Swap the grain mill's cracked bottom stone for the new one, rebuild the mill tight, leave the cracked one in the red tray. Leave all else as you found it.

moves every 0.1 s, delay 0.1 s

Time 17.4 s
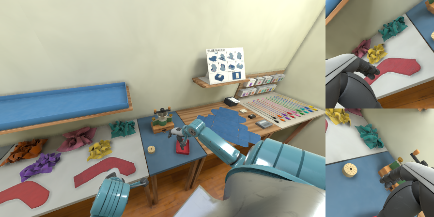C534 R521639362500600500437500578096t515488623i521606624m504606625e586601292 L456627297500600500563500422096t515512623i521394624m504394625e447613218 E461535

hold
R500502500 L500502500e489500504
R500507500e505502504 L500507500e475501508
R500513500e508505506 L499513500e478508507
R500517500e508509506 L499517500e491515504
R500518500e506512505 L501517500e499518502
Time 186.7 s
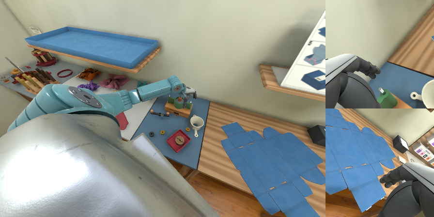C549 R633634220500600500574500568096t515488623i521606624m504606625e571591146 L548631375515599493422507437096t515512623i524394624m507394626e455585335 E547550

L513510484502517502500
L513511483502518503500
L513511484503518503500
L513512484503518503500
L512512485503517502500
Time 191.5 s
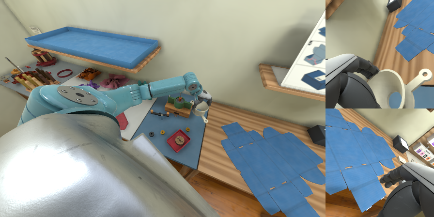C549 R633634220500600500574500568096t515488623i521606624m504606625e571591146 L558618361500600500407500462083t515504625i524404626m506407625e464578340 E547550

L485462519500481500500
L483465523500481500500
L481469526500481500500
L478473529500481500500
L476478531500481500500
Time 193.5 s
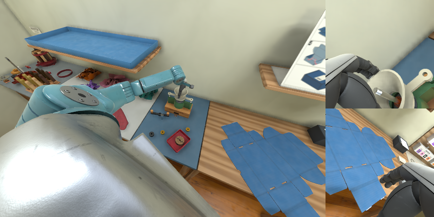C549 R633634220500600500574500568096t515488623i521606624m504606625e571591146 L533623394500600500461500408083t515504625i524404626m506407625e457578341 E547550

L501503499
L501505498500499500500
L501504498
hold
L500500500
hold
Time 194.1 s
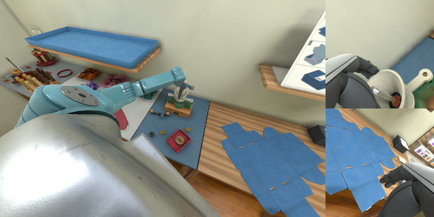C549 R633634220500600500574500568096t515488623i521606624m504606625e571591146 L534625394500600500461500408083t515504625i524404626m506407625e457579340 E547550

hold
L500500500
L500501500
L500505500
L500507500t500485502m500510500
L500505500
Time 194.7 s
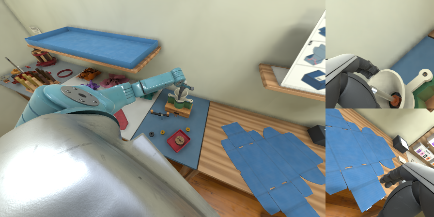C549 R633634220500600500574500568096t515488623i521606624m504606625e571591146 L534627394500600500461500408083t515504625i524404626m506407625e457579340 E547550

hold
L500500500
hold
hold
L500502500
L500505500
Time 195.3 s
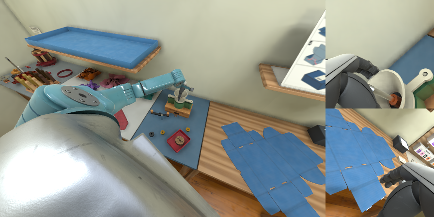C549 R633634220500600500574500568096t515488623i521606624m504606625e571591146 L534628394500600500461500408083t515505625i524404626m506408626e457580339 E547550

L500507500
L500507500
hold
hold
L500500500
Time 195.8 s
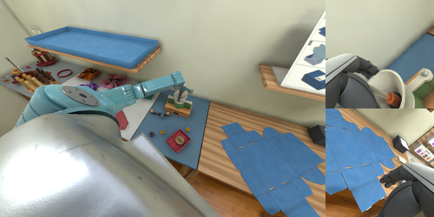C549 R633634220500600500574500568096t515488623i521606624m504606625e571591146 L534631394500600500461500408083t515505625i524404626m506408626e458581339 E547550

hold
L500500499499500500500
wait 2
L500500500t500492501i500504501m500505500
L500500500500501500500t500501500i500501500m500501500
Li500499500m500499500
L500500500500500500500t500501500i500498500m500498500
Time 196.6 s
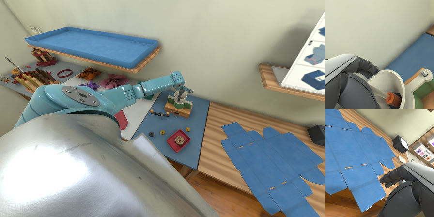C549 R633634220500600500574500568096t515488623i521606624m504606625e571591146 L534631394500600499461500408088t516507624i524403625m506406626e458581339 E547550

Lt500501500i500498500m500498500
Lt500502500i500498500m500497500
Lt500505499i500493499m500488500
L500499500
L500492500
L500485500
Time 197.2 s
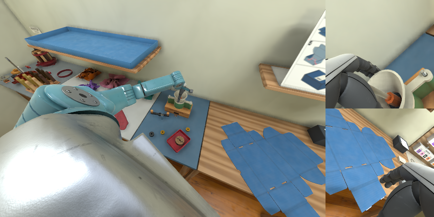C549 R633634220500600500574500568096t515488623i521606624m504606625e571591146 L534630394500600499461500408096t515512623i524394624m506394626e458580339 E547550

L501479495500499500500
L503476488500497500500t500497501i500503501m500503500
L505481479500495500500t500492501i500508501m500508499
L508489471500495501500t500489501i500511501m500511500
L509496467500495501500t500488501i500512500m500512500
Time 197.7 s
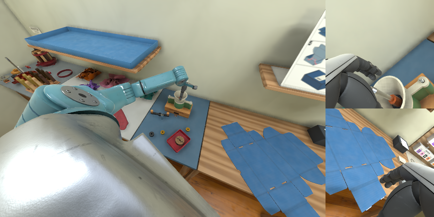C549 R633634220500600500574500568096t515488623i521606624m504606625e571591146 L536620386500600500466500406087t516505624i524403626m506401625e458580339 E547550

L509499466500494500500t500488500i500511500m500512500
L509503466500494500500t500488500i500511500m500512500
L509506466500494500500t500489500i500511500m500512500
L509509467500494500500t500489500i500510500m500511500e511510491
L509512467500494501500t500497500i500501500m500501500
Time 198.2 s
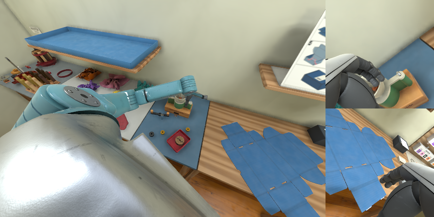C549 R633634220500600500574500568096t515488623i521606624m504606625e571591146 L540622368501600500477500403051t516487625i524421626m506420625e462586335 E547550

L508515469500494501500t500501500i500502500m500501500
L508519471499494500500t500497500i500503500m500503500
L507523474499494500500
L506526477500494500500t500499500i500501500m500501500
L505529481500494500500t500493499i500504499m500504499
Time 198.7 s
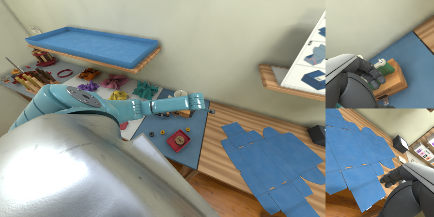C549 R633634220500600500574500568096t515488623i521606624m504606625e571591146 L544633353500600500488500401044t516483625i524424626m506424625e468593327 E547550

L504531484500494500500t500499500i500501500m501500500
L503533488500494500500
L502534491500494500500i500498500m500499500e507508488
L502534494500494500500i500499500e508506489
L501534496500495500500e508506489
